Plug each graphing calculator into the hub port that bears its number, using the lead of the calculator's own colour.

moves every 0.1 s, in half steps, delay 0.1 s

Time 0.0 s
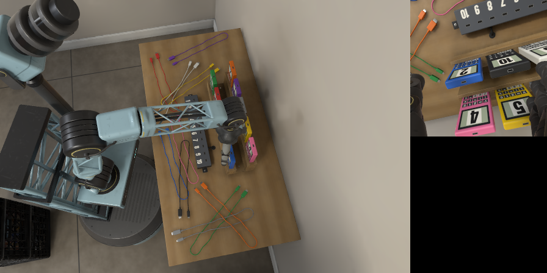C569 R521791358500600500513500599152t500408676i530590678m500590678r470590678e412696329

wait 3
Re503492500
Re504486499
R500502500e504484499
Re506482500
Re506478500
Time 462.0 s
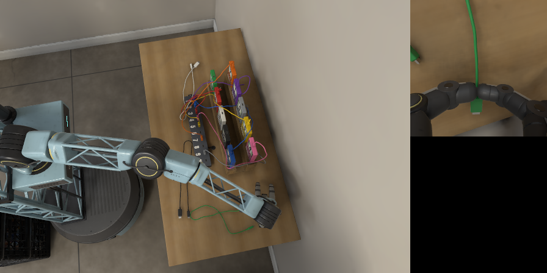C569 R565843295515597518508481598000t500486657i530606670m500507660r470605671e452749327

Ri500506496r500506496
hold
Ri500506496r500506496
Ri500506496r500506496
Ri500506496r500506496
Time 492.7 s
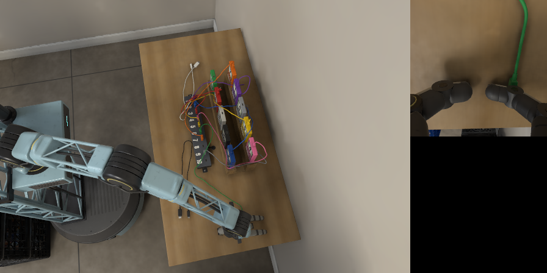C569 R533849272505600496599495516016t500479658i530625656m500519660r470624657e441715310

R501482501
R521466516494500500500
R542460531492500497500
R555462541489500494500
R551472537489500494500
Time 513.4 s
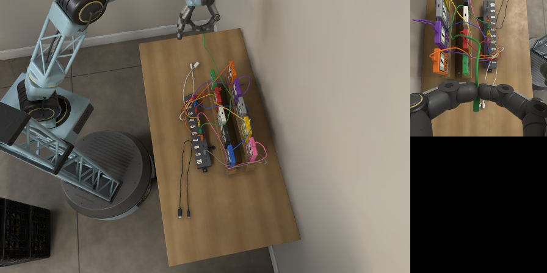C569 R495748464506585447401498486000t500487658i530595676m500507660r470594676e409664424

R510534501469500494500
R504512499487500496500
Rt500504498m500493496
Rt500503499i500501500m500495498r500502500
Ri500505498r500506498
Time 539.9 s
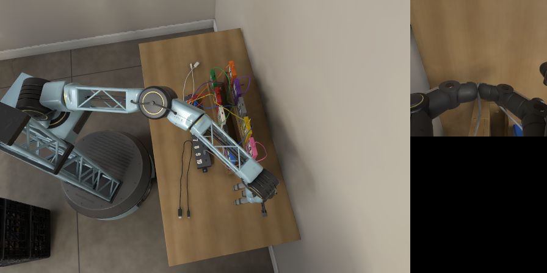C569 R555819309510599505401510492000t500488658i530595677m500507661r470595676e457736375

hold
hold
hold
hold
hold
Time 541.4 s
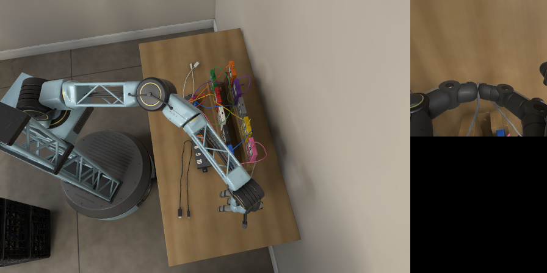C569 R538816296506600500401506513000t500488658i530595677m500507661r470595676e456729379

R460492475499512504500
R466494480500508503500
R476496487500506503500
R483496492
R490498496
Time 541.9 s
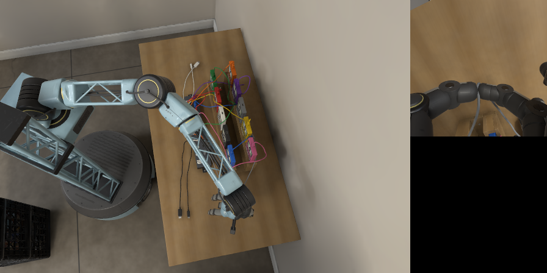C569 R529815290503600499403503522000t500488658i530595677m500507661r470595676e456726380

hold
hold
hold
hold
hold
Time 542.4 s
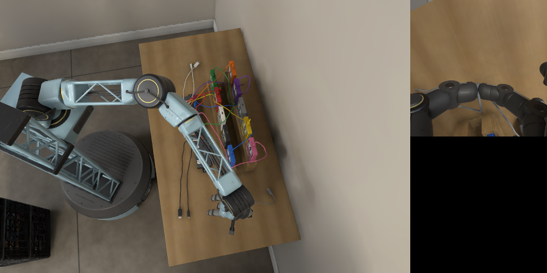C569 R528814290503600499403503522000t500488658i530595677m500507661r470595676e455725380

hold
hold
hold
hold
hold
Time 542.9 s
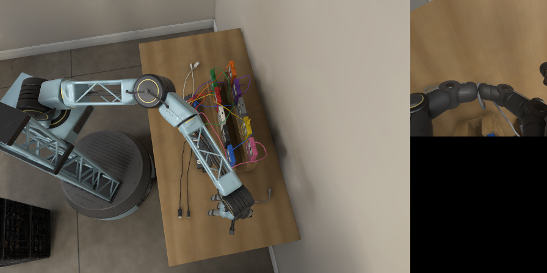C569 R528814290503600499402503522000t500488658i530595677m500507661r470595676e455725380

R484498499500502500500
R465498496500504500500e497490520
R443496494500508500500
R431496493499512501500
R425498493500518503500
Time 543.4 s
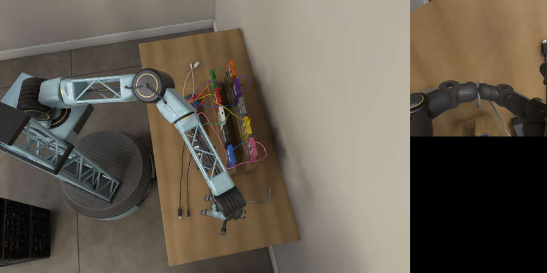C569 R520814289503600499404503526000t500488658i530595677m500507661r470595676e455723383

R424498494500524503500
R425502493500528503500e496486524
R425506496500532503500e499494524
R431518499501536504500
R438532500501534504500
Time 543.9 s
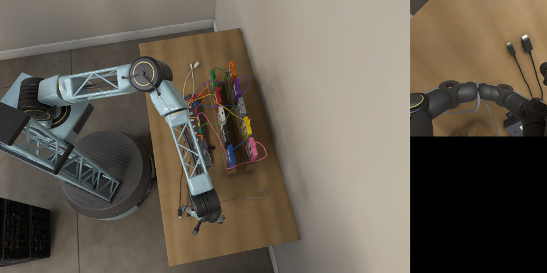C569 R499815288502600499413502550000t500488658i530595677m500507661r470595676e453717391

R458550497501522504500
R477564497
R492564497e513538493
R500552500
R503536500
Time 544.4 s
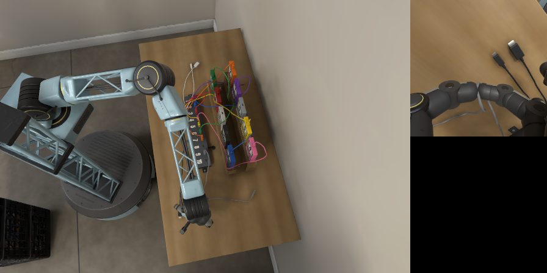C569 R491830287500600500421500561000t500488658i530595677m500507661r470595676e455722391

R501524499
R500512500
hold
R500500500
hold
R497500500
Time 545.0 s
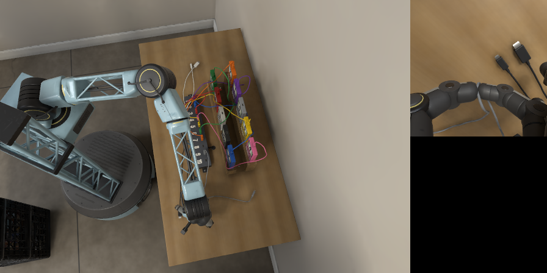C569 R492834287500600500421500561000t500488658i530595677m500507661r470595676e456726390

R487498501500504500500
R475498503500510500500
R462498504500518500500
R449502506500526500500e499496516
R446506508500532500500
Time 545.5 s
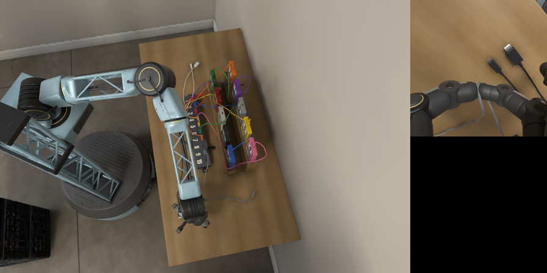C569 R487834288500600500426500567000t500488658i530595677m500507661r470595676e455724391

R448512510501536501500
R456514507501530501500
R465514504499522501500
R476512504499514501500
R483510503
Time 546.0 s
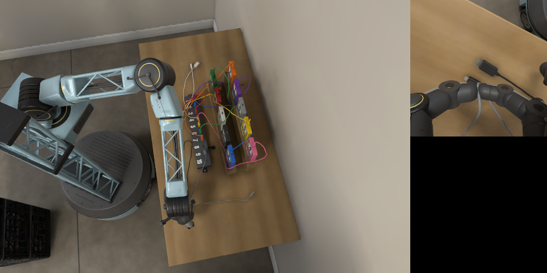C569 R475838290500600500447500585000t500488658i530595677m500507661r470595676e455724395

R490506501500502500500
hold
hold
hold
hold
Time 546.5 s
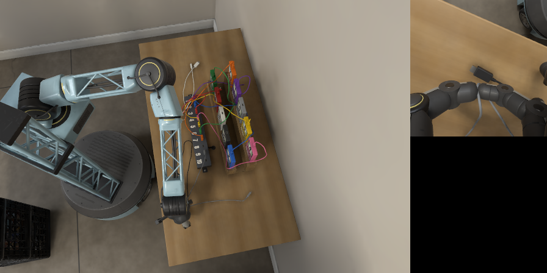C569 R472839290500600500450500586000t500488658i530595677m500507661r470595676e455724395

hold
Rt500503498i500508496m500494496r500508497
Rt500497499i500517491m500504498r500516491
Rt500492499i500527482m500510499r500522487
Rt500492500m500511500
Rt500493501m500509501r500513490
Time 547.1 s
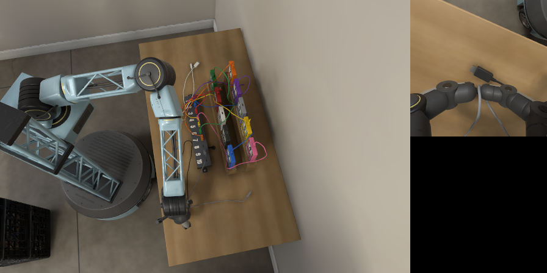C569 R472839290500600500449500586007t500483657i530616664m500513659r470614666e455724395

Rt500497501i500506495m500504501r500509493
Rm500501500
R500498500
hold
R500494500
R500490500
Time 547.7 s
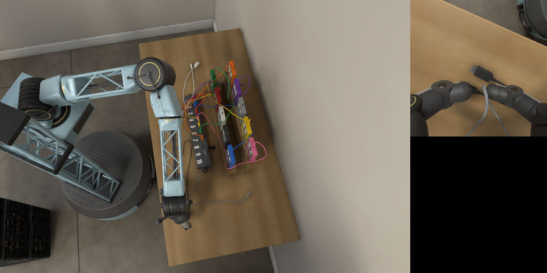C569 R472839290500600500449500586017t500479658i530625657m500519660r470625657e455724395

R500486500
R500476500e497494506
R500466500e496488507
R499464501e494484506
R500466500
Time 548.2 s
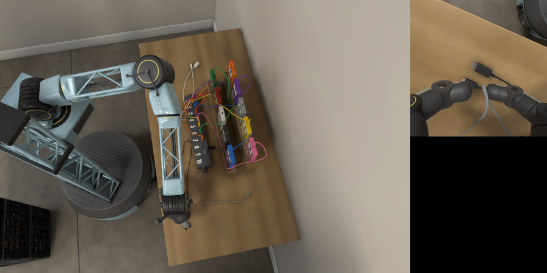C569 R472833290500600500449500586017t500479658i530625657m500519660r470625657e454722396

R500480500
hold
hold
R500500500
hold
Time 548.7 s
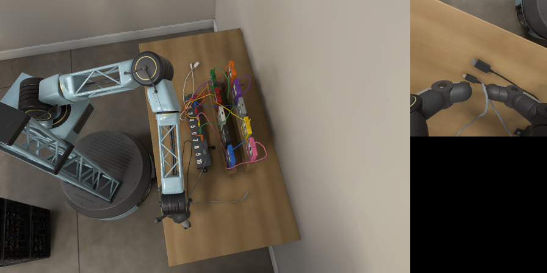C569 R472829290500600500449500586017t500479658i530625657m500519660r470625657e454719397

hold
R496500501
R492498506
R487496507
R484492507
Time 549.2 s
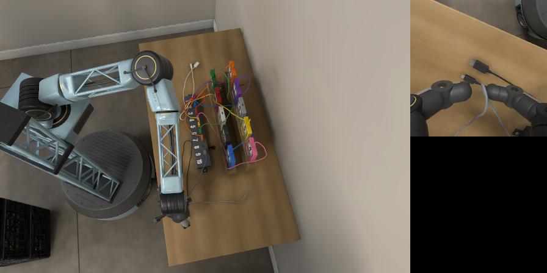C569 R471829291500600500449500586017t500479658i530625657m500519660r470625657e453719398

R483482506
R484468504
R492452503
R497444500e490476510
R504450499
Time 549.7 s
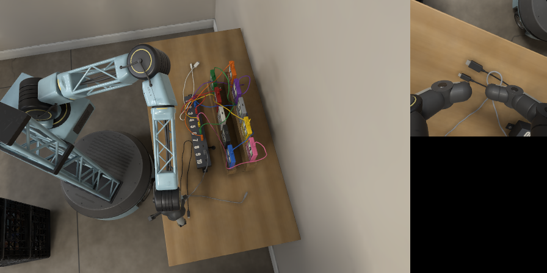C569 R468820292500600500449500586017t500479658i530625657m500519660r470625657e451713400

R510464499
R507482499
R503494500
hold
hold
R523496500500498500500
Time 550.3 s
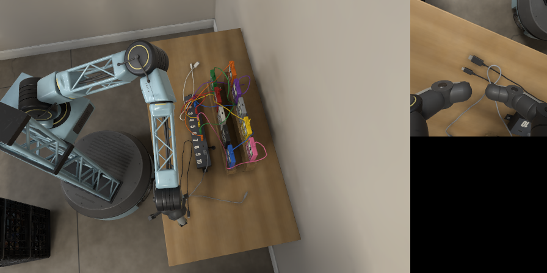C569 R469814292500600500450500586017t500479658i530625657m500519660r470625657e450710401

R551494497500496500500
R581492499500490500500e510520487
R600492499500484500500e513528484
R610492503500480500500e511526480
R612496507501476499500e510524476
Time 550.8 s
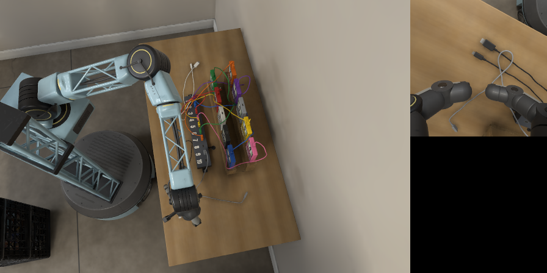C569 R485812292499600500443500582017t500479658i530625657m500519660r470625657e452714398

R612500513504472496500e510524470
R610506517506468494500
R606512524510466493500
R602520528516466493500
R598534530518468493500
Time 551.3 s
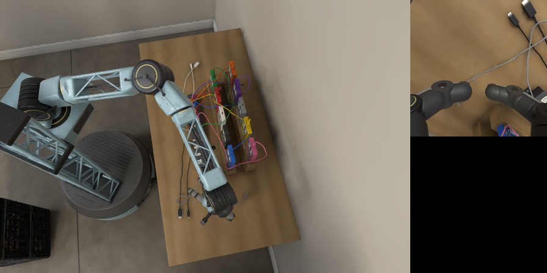C569 R515813296500600504423497564017t500479658i530625657m500519660r470625657e455721389

R592550530520470492500
R582564531520480492500e511568429
R571574528517490494500
R555574524513496496500
R540566520
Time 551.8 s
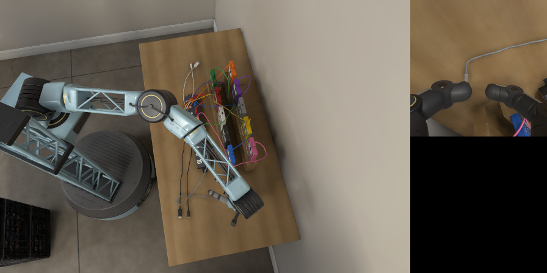C569 R538827304500598520411491545017t500479658i530625657m500519660r470625657e457737370

R525548514504500496500
R516534510
R507516504
R501506501
hold
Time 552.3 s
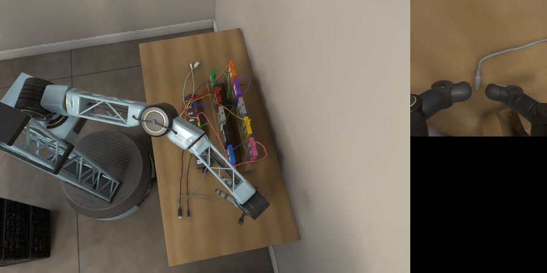C569 R545839308502597524410491544017t500479658i530625657m500519660r470625657e457747364

R499500499
R499502501
R496518501500498500500
R493536501
R494542500500498500500
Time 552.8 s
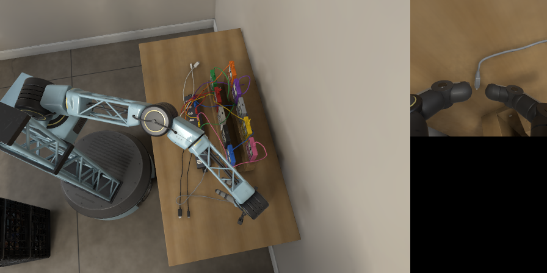C569 R544842308502597524410491543017t500479658i530625657m500519660r470625657e457749364

R496534501
R497526500
R500520500e500516503
R500510500e500510503
R500502500e500506503
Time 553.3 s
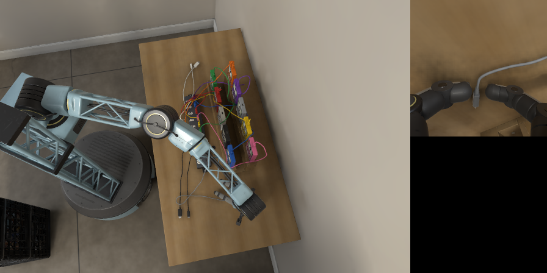C569 R544849308502597524410491542017t500479658i530625657m500519660r470625657e458753364

Re499502501
hold
hold
Rt500502500m500498500
Rt500505500m500495500
R499502501m500495500
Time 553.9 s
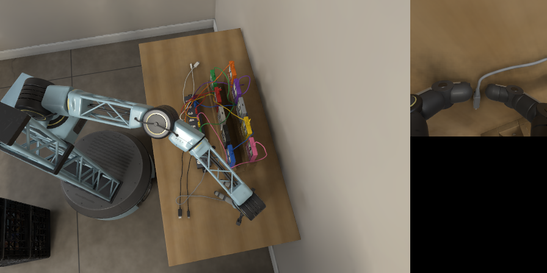C569 R544850308502597524410491542016t500480658i530625657m500519660r470625657e458753364

Rm500495500
R500502500t500503501m500495500
Rt500503501m500495500
Rt500503501m500495500
Rt500504500m500496500
